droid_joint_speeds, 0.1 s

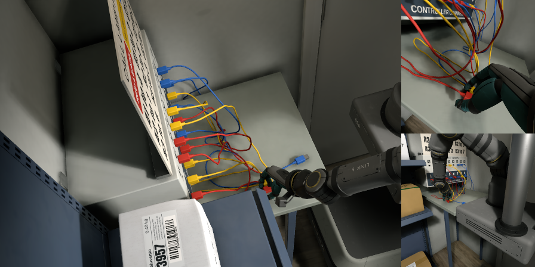R joints 103 -54 127 121 -14 21 145, 468 57 864, 47 4 -88, 10 -99 0, 14, tips 13 21 104, 13 58 106, 5 36 62. Torso joints 579. Base. Camera 565 491 1883, 2 -54 -84, -96 22 -17

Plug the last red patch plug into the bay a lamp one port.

[0.01, -0.05, -0.01, -0.04, 0.12, 0.00, -0.10, 0.82, 0.000, 0.000, 0.000, 0.000, 0.000, 0.000, 0.000, 0.000, 0.000, -0.008, 0.000, 0.000, 0.00]
